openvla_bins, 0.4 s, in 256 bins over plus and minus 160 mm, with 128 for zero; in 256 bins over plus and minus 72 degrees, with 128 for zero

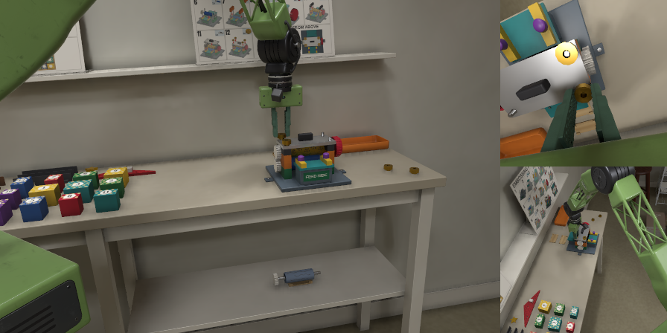R 87 -82 1078, 5 95 32, -100 7 -6, 22. Base. Camera 382, -5 -95 -32

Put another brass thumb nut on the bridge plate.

128 128 128 130 166 141 92 128 128 128
